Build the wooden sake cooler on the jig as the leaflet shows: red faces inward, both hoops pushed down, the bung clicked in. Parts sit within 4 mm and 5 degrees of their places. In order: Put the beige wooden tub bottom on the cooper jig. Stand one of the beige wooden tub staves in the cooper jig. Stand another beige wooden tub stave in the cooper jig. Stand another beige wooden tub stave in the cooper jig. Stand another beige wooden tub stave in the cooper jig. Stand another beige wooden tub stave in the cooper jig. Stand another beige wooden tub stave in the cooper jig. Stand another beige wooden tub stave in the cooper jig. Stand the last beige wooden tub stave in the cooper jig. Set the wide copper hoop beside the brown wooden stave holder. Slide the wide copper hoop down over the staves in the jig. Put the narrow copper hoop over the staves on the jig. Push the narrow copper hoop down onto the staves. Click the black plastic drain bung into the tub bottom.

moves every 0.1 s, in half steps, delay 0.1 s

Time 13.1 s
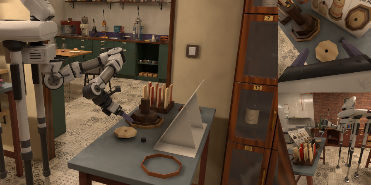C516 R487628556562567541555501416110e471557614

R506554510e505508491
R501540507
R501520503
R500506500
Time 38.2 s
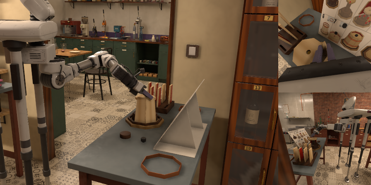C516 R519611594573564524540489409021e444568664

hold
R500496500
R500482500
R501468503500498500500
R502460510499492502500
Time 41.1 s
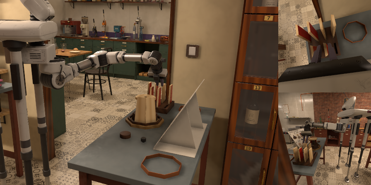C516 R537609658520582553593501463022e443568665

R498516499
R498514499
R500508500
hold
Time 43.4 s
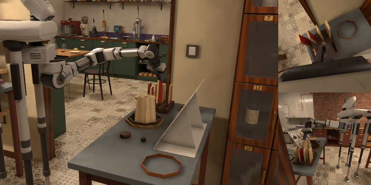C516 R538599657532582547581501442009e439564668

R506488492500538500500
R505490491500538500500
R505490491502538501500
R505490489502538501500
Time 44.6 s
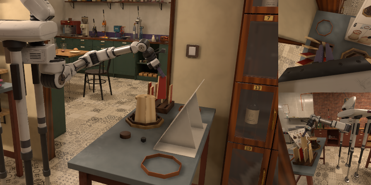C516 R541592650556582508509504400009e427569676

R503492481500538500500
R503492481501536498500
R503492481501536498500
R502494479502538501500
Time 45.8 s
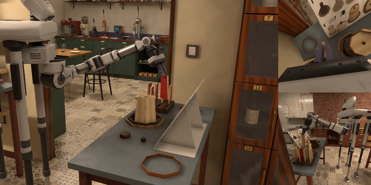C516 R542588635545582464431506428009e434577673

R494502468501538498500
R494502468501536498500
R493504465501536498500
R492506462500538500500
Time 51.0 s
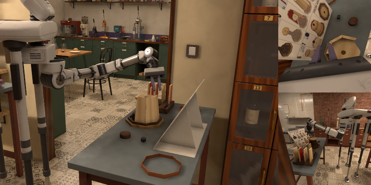C516 R528601601518579441402508481022e441588669

R510490512497462501500
R510490512497464501500
R511490514496464500500
R511492514496462500500
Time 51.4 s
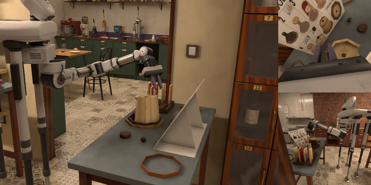C516 R531599604534577447411507454022e435586673

R511492517496462498500
R511492519496464498500
R511492522496464498500
R511492522496462498500
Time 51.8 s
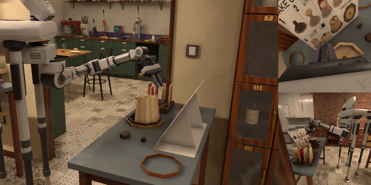C516 R533597608548576456428506431022e431583676

R511492522496462498500
R512492524496464498500
R513494527497464496500
R515494528497462496500
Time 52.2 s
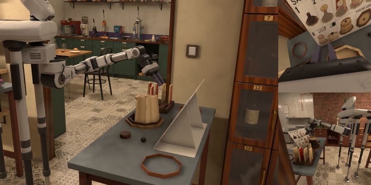C516 R535596612559574468447505415022e428579677

R514496530496462498500
R513498531497462496500
R514498534497464496500
R515496537497464496500
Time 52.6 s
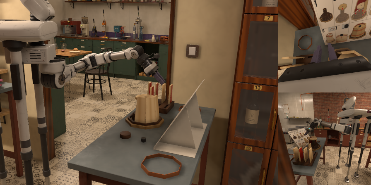C516 R539595620568572487476504403022e426573677

R516498540499462497500
R516500540499462497500
R515500541499462497500
R516502544499462497500
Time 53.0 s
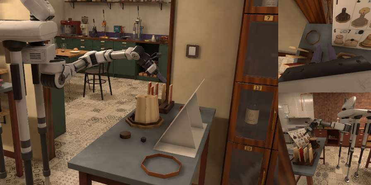C516 R542595628571571504501504400022e427570676

R517502545500464496500
R518504548500464496500
R518506552500462496500
R518508552499462497500
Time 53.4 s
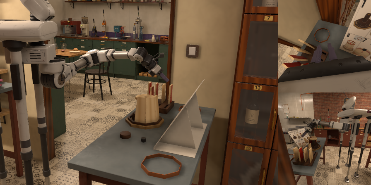C516 R546596639568569525532503405022e431567673

R519510555499462497500
R520510557502462496500
R520512562502462496500
R522512563502464496500
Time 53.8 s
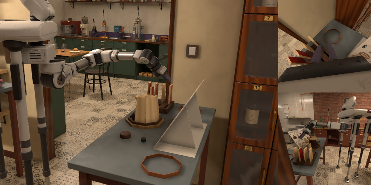C516 R550598650561567542555502416022e435567671

R523516566502464496500
R523518566502462496500
R521520565502462496500
R518522561502462496500
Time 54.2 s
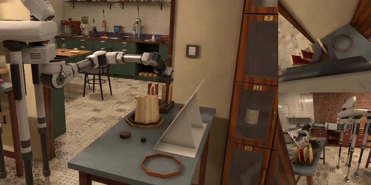C516 R555601664548565558576501435022e442568666

R516522553502464496500
R511520544504466497500
R506514528503472499500
R501508512503480499500
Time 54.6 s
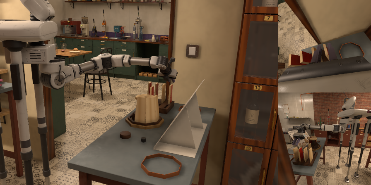C516 R558606676531563571591501459022e452572658

hold
R500500500
hold
hold
R500510500
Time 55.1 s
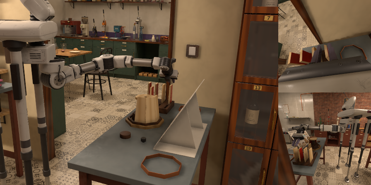C516 R558606676529562573593501463022e453572657

R500520500
R502522501
R502518501
R500516500
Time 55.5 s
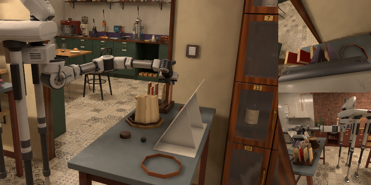C516 R558610676529563573593501463022e453573657

R500516500
R500510500
hold
hold
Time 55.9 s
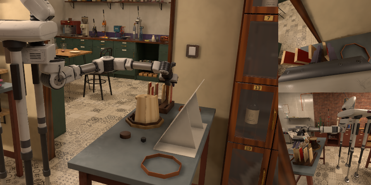C516 R558612676529562573593501463022e453575657

hold
R500500500500500500478
hold
hold
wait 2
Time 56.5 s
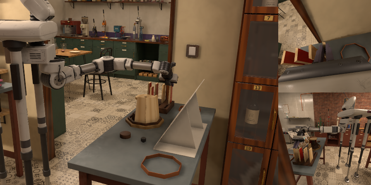C516 R558612676529562573593501463009e453575657

hold
R500488500
R500466500
R500450500
R499446497
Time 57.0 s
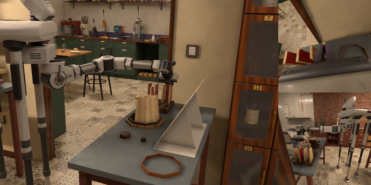C516 R558608676529562573593501463009e453572657

R501456498500506500500
R504470497500518500500
R503478495500528500500
R503478490502534501500
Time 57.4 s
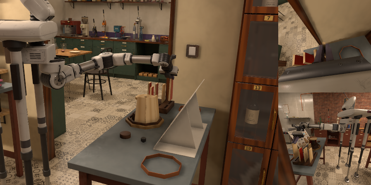C516 R558600676533563571590501457009e451569658

R501476485502538501500
R501476480501540503500
R499478479501538503500
R498482477502538501500
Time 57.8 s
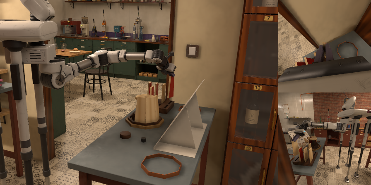C516 R558594672552563558573502432009e441566667

R498486474502540501500
R496488473502540501500
R494490472500538500500
R494490472500538500500
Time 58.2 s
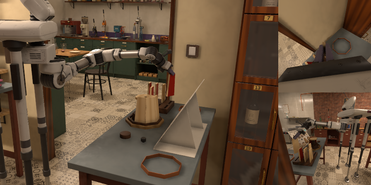C516 R558592667565563543553504415009e435567671

R493492470502538501500
R491494466502538501500
R489498465502538501500
R489498465502540501500
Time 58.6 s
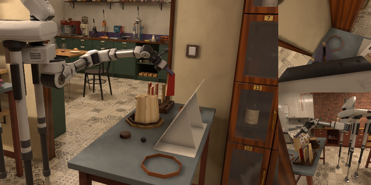C516 R556590659575563521524505403009e427570676

R487500464502540501500
R486502461502538501500
R484504460503538499500
R483504460501538498500
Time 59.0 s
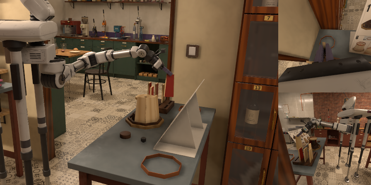C516 R553590651578563500494506400009e423574679

R482506457500538500500
R480508456502540501500
R478510455502540501500
R476512454502538501500
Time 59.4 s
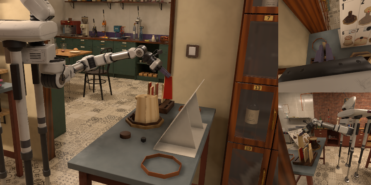C516 R549591643575563480469507405009e422578680

R474512451501538498500
R470516449501538498500
R468518448501540498500
R468520445502540501500
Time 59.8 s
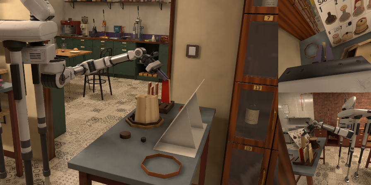C516 R543594632567562460444508418009e422586680

R467522442502538501500
R464522443501538498500
R464522448501538498500
R466524453500538500500
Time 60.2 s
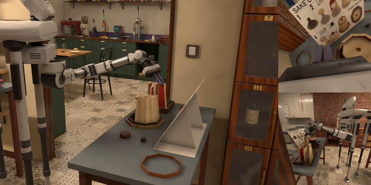C516 R535599618552562441420510441009e424594679

R472520463500534500500
R481512479500526500500
R489504490500516500500
hold
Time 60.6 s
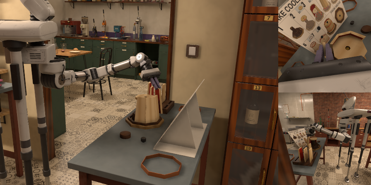C516 R530602612538562431410510459009e427598677

hold
hold
R496504498
R493508496501500503500
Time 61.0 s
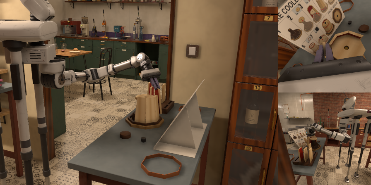C516 R529602612536562430408510461009e427598677

R491510495
R490512497499500502500
R494514499
R496516498
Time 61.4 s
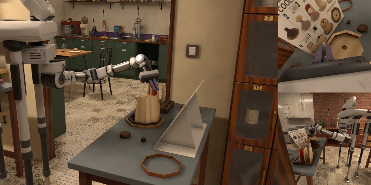C516 R527605611536562430408509461009e426599677

R496516498
R496516498501500498500
R498514499
R498514499
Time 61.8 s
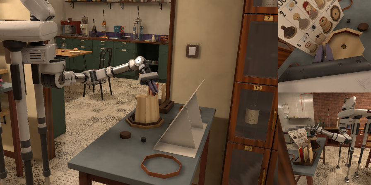C516 R527608610536562430408509461009e425602677

R500510500501500498500
R500506500
R499504502
hold
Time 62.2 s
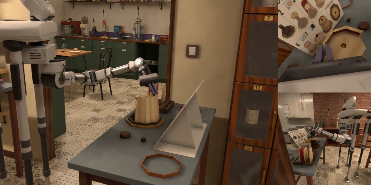C516 R526610610536562430408510461009e424603677

hold
R502502501
R502502501500500500513
hold
hold
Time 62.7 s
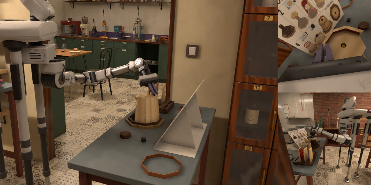C516 R526610610536562430408510461009e424603677

hold
R500496500
R500484500
R500472500502496501500
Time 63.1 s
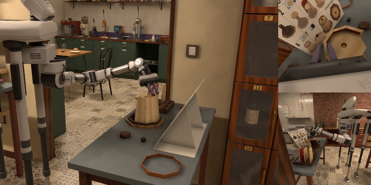C516 R527609610536562430408510461022e424603677

R502474501502488501500
R504482502502478501500
R504488505501470503500
R505490507503466504500
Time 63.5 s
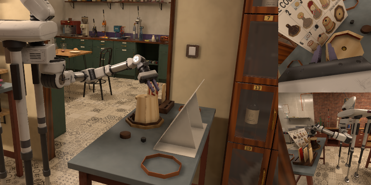C516 R527605611543563436413510451022e423599679

R503490508503464504500
R503490508503464504500
R503490511503464504500
R503490511503464504500
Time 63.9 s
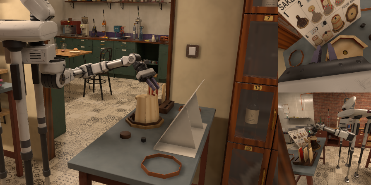C516 R528603613558566453432509427022e417589682

R503490513500464504500
R503490513500464504500
R502490514500462504500
R502490514502462505500
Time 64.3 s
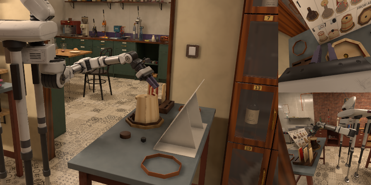C516 R529601616567569471454507411022e416579682

R502490517500464504500
R502492519500464504500
R501492521500464504500
R499492520499464506500
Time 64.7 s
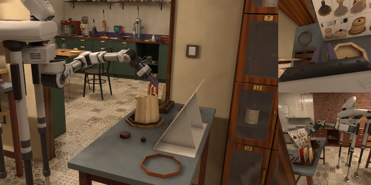C516 R529599620569571488476506403022e417573681

R498492521499462506500
R499494524498462504500
R500494527498464504500
R499496529497464505500
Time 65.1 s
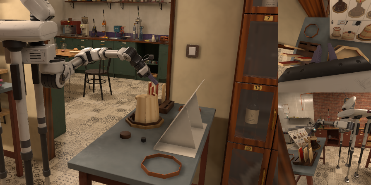C516 R529597625568573506504505400022e419565678

R499496529497464505500
R498498530498462504500
R496500534498462504500
R497502537498464504500
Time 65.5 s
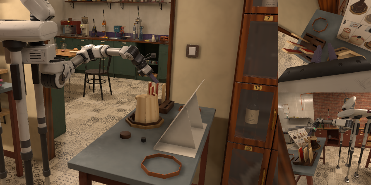C516 R528597632560576525535504406022e424559675

R496502538497464505500
R497504541495464504500
R496508543496464503500
R496510547496462503500
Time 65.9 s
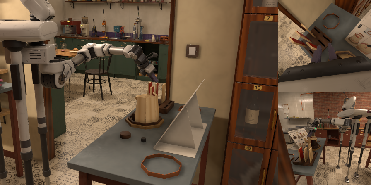C516 R527598641549578538559503419022e426557673

R496512552496462503500
R495518554496464503500
R496520556496464503500
R496524556495464502500
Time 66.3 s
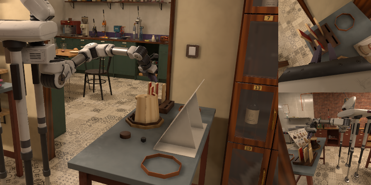C516 R526601653535580548579502438022e428558672

R496526552496464500500
R495526545497466501500
R495518527497472501500
R495510513497480501500
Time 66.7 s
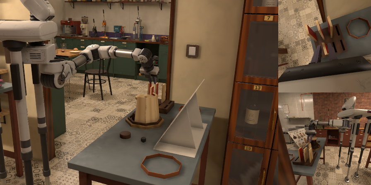C516 R525606662523582552590501457022e430560672

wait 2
R500500500
hold
R500502500
R500510500
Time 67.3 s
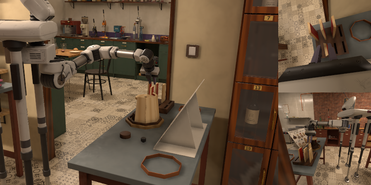C516 R525607663520582553593501463022e432560671

R502518501
R502522501
R500520500
R498516499
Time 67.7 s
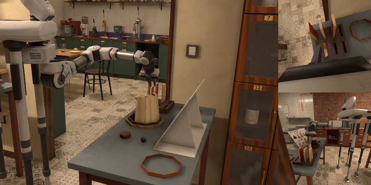C516 R525610663520582553593501463022e432562671

R500514500
R500510500
hold
R500500500
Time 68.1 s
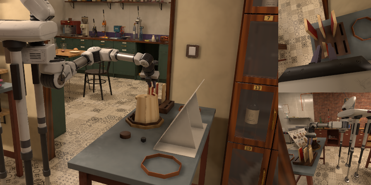C516 R525613663520582553593501463022e432563672

hold
R500500500500500500478
hold
hold
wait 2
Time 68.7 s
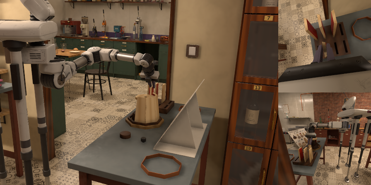C516 R525613663520582553593501463009e432563672

hold
R500496500
R500478500
R500458500
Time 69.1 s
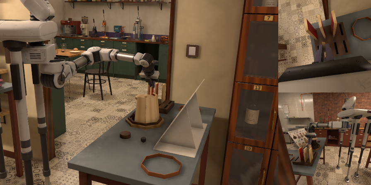C516 R525611663520582553593501463009e432562671

R501448498
R501450498500502500500
R501462498500510500500
R502474496502520501500
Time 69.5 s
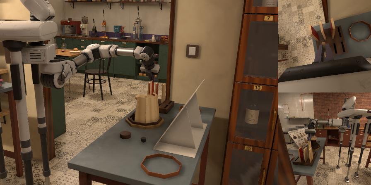C516 R525602662521582553592501462009e432558670

R502478492502530501500
R503476486502536501500
R502478483501538503500
R499482479501538503500
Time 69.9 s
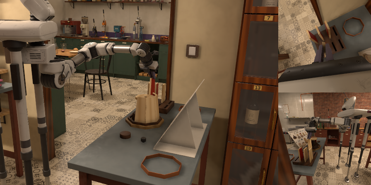C516 R526597660532582547581502441009e427556672

R499486475502538501500
R499488475502536501500
R500490473504536502500
R499494470504538502500
